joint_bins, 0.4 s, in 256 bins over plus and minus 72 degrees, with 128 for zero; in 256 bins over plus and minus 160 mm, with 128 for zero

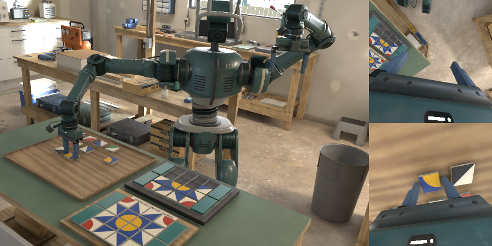R joints 89 101 -113 91 -90 66 30, 274 -607 24, 0 0 -100, -65 -76 0, 57. L joints 157 47 -118 99 -45 107 -132, 349 242 458, 1 0 -100, 0 100 0, 110. Torso joints 425. Base. Camera 1681 -238 750, -93 7 -37, 5 100 7

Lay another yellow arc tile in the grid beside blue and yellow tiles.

128 128 128 128 128 128 129 102 128 128 128 128 128 128 128 255 128 128 128 128
